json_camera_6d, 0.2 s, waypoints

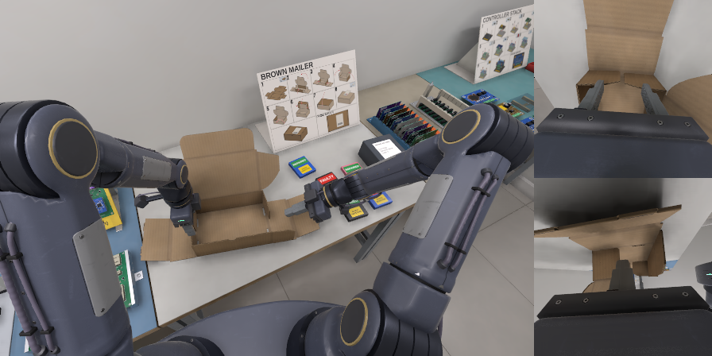R 68 106 786, -81 40 43, 6 79 -61, 0. L -221 125 742, -1 61 79, -19 -78 60, 63. Base. Head -10 52. Camera 1544, 0 -62 -79
{"right": {"position": [0.068, 0.106, 0.786], "rotation": [0.583, 0.472, 0.661, 0.058, 0.788, -0.613], "gripper": 0.000}, "left": {"position": [-0.221, 0.125, 0.742], "rotation": [-0.983, 0.143, -0.118, -0.185, -0.782, 0.596], "gripper": 0.063}, "base": [0.000, 0.000, 0.000], "head": [-0.175, 0.906]}

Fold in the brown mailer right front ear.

{"right": {"position": [0.104, 0.145, 0.749], "rotation": [0.677, 0.386, 0.627, 0.121, 0.782, -0.612], "gripper": 0.000}, "left": {"position": [-0.220, 0.134, 0.752], "rotation": [-0.983, 0.143, -0.114, -0.183, -0.774, 0.606], "gripper": 0.066}, "base": [0.000, 0.000, 0.000], "head": [-0.177, 0.907]}
